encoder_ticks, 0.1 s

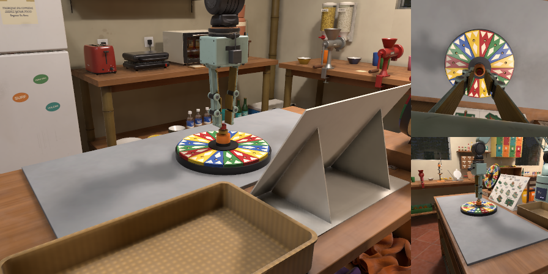R joints 3 45 107 0 28 -2, 782 -34 134, 0 0 -100, -1 -100 0, 34. Torso joints 249. Base. Camera 6 592 431, 76 -55 -34, -59 -81 -1
2077,2560,3262,2047,2371,2027,34,249,0,0,2048

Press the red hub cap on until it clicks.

2077,2565,3263,2047,2364,2027,34,249,0,0,2048
